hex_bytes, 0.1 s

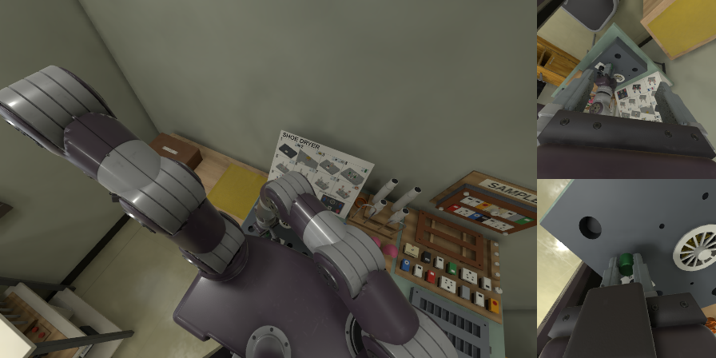R -8 888 288, 0 100 1, 80 0 59, 22. L -294 618 308, 44 90 6, -14 1 99, 94. Base. Camera 970, 0 85 53, 100 0 0

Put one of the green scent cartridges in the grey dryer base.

7FD7FF81E800800800FF9800800800800800800000800800800
